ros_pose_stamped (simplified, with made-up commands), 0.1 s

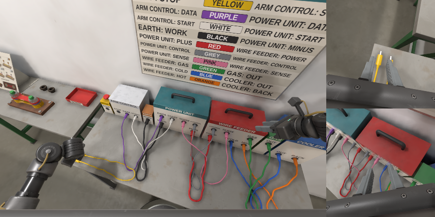R 435 -412 315, 51 28 -82, 47 -88 0, 34. L 393 473 71, 13 48 -87, 96 -26 0, 27. Base. Head 0 51. Camera 126 0 820, 62 0 -78, 0 -100 0
right_pose: {position: {x: 0.4347, y: -0.4123, z: 0.3150}, orientation: {x: -0.924, y: -0.232, z: -0.294, w: 0.076}}
right_gripper: {position: 0.0345}
left_pose: {position: {x: 0.3932, y: 0.4732, z: 0.0715}, orientation: {x: -0.768, y: -0.586, z: -0.207, w: 0.157}}
left_gripper: {position: 0.0274}
base: {forward: 0.0000, left: 0.0000, turn_left: 0.000}
head: {pan: -0.001, tilt: 0.897}

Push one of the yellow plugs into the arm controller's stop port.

right_pose: {position: {x: 0.4347, y: -0.4124, z: 0.3150}, orientation: {x: -0.924, y: -0.232, z: -0.294, w: 0.076}}
left_pose: {position: {x: 0.3943, y: 0.4721, z: 0.0694}, orientation: {x: -0.768, y: -0.586, z: -0.207, w: 0.157}}
base: {forward: 0.0002, left: 0.0000, turn_left: -0.001}
head: {pan: -0.001, tilt: 0.896}
